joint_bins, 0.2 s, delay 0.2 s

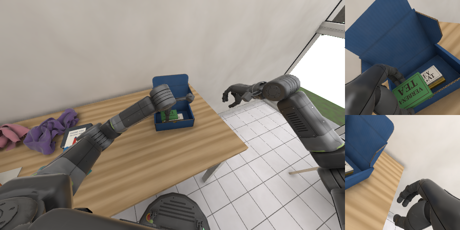R joints 57 42 -39 99 59 -69 7, 575 -187 964, 16 9 -98, 83 52 18, 24, tips 15 28 125, 24 67 126, 6 66 126, -10 40 66, -22 39 60. L joints 56 24 -52 113 22 -112 70, 492 115 914, -1 0 -100, -95 -32 1, 53, tips 15 -11 124, 24 -79 125, 6 -79 125, -10 -42 56, -22 -42 51. Torso joints 270. Base. Head 10 45. Camera 102 13 1357, 66 12 -75, 17 -99 -1

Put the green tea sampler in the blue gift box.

128 128 128 128 128 128 128 64 128 128 128 128 128 128 128 128 128 128 128 128 128 128 128 123 127 120 111 122 149 130 101 128 128 128 128 128 128 128 128 128 128 128 128 128 128 128 128 128 128 128 128 128
